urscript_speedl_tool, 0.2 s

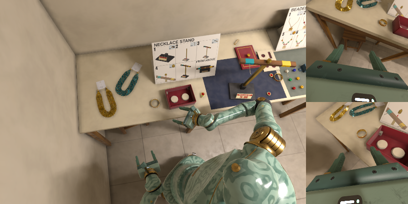R 150 1173 336, -70 60 37, 47 1 88, 78. L -46 1178 98, -26 62 74, 95 0 32, 79. Base. Camera 2109, 0 94 33, 100 0 0

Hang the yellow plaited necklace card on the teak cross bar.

speedl(in_tool([0.000, 0.000, 0.000, 0.00, 0.00, 0.00]), a=5) # right
rq_move(74) # right
speedl(in_tool([0.000, 0.000, 0.000, 0.00, 0.00, 0.00]), a=5) # left
rq_move(73) # left
set_base([0.096, -0.004, 0.12])
